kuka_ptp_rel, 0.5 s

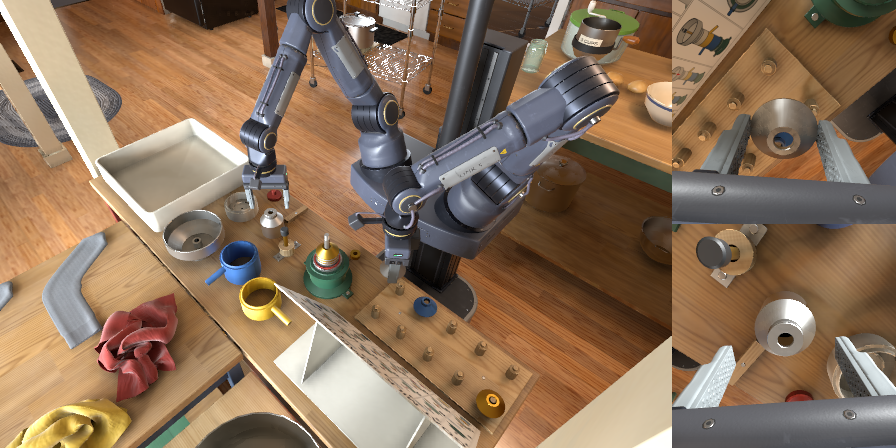R joints -5 26 -12 109 -21 45 -36, 429 -260 891, 0 0 -100, 71 -71 0, 86. L joints -2 21 16 111 -29 59 -15, 404 153 957, 0 0 -100, -77 -64 0, 56. Torso joints 494. Base. Camera 883 454 1670, -49 -49 -72, -70 71 0

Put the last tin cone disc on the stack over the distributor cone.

L: PTP_REL {A1 -13.51, A2 11.38, A3 2.28, A4 -12.79, A5 -0.14, A6 6.55, A7 13.00}
L: GRIP(52.8)
